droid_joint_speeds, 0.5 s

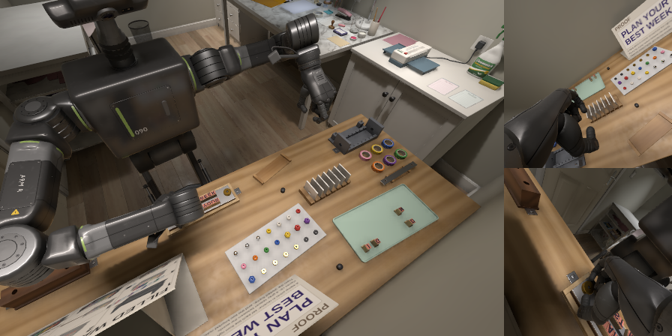R joints 86 21 -100 106 115 -99 -119, 278 -86 19, -4 -1 -100, -91 -41 4, 16, tips 17 25 107, 17 69 108, 6 44 74, -10 40 66, -21 40 59. L joints 135 100 -97 131 88 -89 31, 322 398 241, 0 0 -100, -100 0 0, 17, tips 17 -24 107, 17 -69 107, 6 -44 74, -10 -40 66, -21 -39 59. Torso joints 278. Base. Camera 661 -32 694, -49 33 -81, 55 84 0

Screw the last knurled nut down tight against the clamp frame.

[0.00, 0.00, 0.00, 0.00, 0.00, 0.00, 0.00, 1.00, 0.002, 0.023, -0.009, 0.004, -0.027, -0.009, 0.000, 0.000, -0.003, 0.000, 0.000, -0.003, 0.002, 0.000, -0.004, 0.00, 0.00, 0.00, 0.00, 0.00, 0.00, 0.00, 0.82, 0.000, 0.000, 0.000, 0.000, 0.000, 0.000, 0.000, 0.000, 0.000, 0.000, 0.000, 0.000, 0.000, 0.000, 0.000, 0.000, 0.000, 0.000, 0.000]
